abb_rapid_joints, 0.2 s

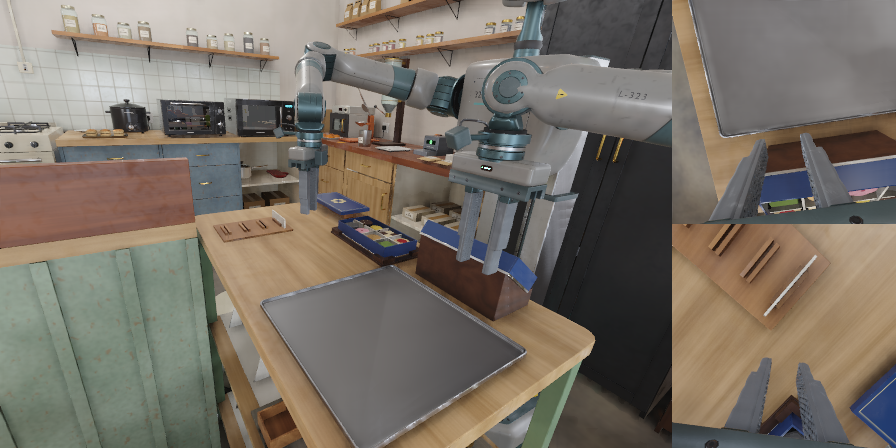R joints 106 33 -121 104 99 -66 121, 593 -175 68, 0 0 -100, -81 -58 0, 30. L joints 80 57 -77 122 87 -97 66, 508 299 113, 0 0 -100, 4 -100 0, 39. Torso joints 680. Base. Camera 950 603 345, -47 -81 -35, -87 48 5
T_ROB_R: MoveAbsJ [106.1,32.6,-120.7,104.5,98.6,-65.6,120.5], vmax, fine, tool0;
T_ROB_R: g_MoveTo 29.9;
T_ROB_L: MoveAbsJ [79.5,57.3,-76.6,121.8,87.2,-96.9,65.8], vmax, fine, tool0;
T_ROB_L: g_MoveTo 39.3;
Set_torso [679.7];
Set_base [0.0,0.0,0.0];

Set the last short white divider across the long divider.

T_ROB_R: MoveAbsJ [105.9,34.8,-121.5,100.0,99.9,-66.2,126.5], vmax, fine, tool0;
Set_base [0.0,0.1,0.0];
